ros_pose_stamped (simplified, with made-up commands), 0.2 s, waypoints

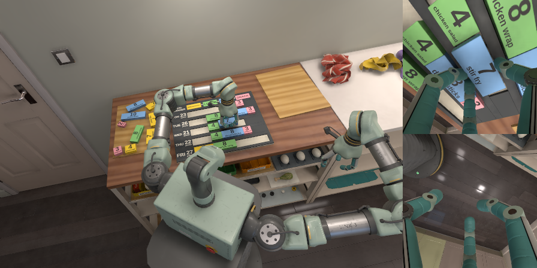R 428 -357 165, 0 0 -100, 56 -83 0, 48, tips 0 -54 147, 18 11 147, -19 10 147. L 519 149 50, -4 -5 -100, 78 63 -6, 32, tips 0 48 146, 9 -7 146, -11 -7 147. Base. Camera -220 -212 1041, 50 36 -79, 48 -87 -10
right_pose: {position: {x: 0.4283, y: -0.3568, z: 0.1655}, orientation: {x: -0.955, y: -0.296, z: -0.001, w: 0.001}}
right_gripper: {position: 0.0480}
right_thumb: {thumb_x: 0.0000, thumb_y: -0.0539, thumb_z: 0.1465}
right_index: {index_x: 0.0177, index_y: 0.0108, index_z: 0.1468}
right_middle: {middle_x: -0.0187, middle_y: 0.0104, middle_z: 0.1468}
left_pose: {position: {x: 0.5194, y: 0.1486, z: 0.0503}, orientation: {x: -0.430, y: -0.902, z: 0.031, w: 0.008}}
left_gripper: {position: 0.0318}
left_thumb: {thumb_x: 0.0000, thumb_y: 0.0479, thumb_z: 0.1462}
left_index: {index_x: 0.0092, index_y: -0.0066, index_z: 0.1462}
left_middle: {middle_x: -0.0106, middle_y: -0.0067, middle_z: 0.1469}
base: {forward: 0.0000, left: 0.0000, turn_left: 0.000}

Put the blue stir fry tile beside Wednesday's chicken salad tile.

right_pose: {position: {x: 0.4285, y: -0.3569, z: 0.1654}, orientation: {x: -0.955, y: -0.296, z: -0.001, w: 0.001}}
right_gripper: {position: 0.0483}
right_thumb: {thumb_x: 0.0000, thumb_y: -0.0541, thumb_z: 0.1465}
right_index: {index_x: 0.0179, index_y: 0.0107, index_z: 0.1468}
right_middle: {middle_x: -0.0183, middle_y: 0.0103, middle_z: 0.1467}
left_pose: {position: {x: 0.5189, y: 0.1489, z: 0.0401}, orientation: {x: -0.430, y: -0.902, z: 0.031, w: 0.008}}
left_gripper: {position: 0.0164}
left_thumb: {thumb_x: 0.0000, thumb_y: 0.0347, thumb_z: 0.1439}
left_index: {index_x: 0.0056, index_y: 0.0007, index_z: 0.1428}
left_middle: {middle_x: -0.0076, middle_y: 0.0005, middle_z: 0.1440}
base: {forward: 0.0000, left: 0.0001, turn_left: 0.000}
